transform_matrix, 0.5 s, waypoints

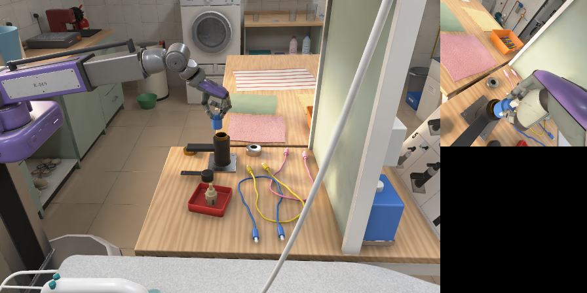R 782 -3 199, 0 -1 -100, 98 22 0, 18, tips 15 30 122, 24 63 122, 6 63 123, -8 30 66, -18 30 59. Base. Camera 860 -1009 670, -6 86 -51, 100 5 -3
matrix: -0.220 0.975 0.003 0.782 0.975 0.220 -0.012 -0.003 -0.013 0.000 -1.000 0.199; gripper: 0.018; thumb: 0.015 0.030 0.122; index: 0.024 0.063 0.122; middle: 0.006 0.063 0.123; ring: -0.008 0.030 0.066; little: -0.018 0.030 0.059
base: 0.000 0.000 0.000

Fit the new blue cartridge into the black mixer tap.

matrix: -0.211 0.977 0.011 0.796 0.977 0.211 -0.024 -0.001 -0.026 0.006 -1.000 0.181; gripper: 0.002; thumb: 0.015 0.036 0.121; index: 0.023 0.060 0.123; middle: 0.006 0.060 0.122; ring: -0.008 0.030 0.065; little: -0.017 0.031 0.060
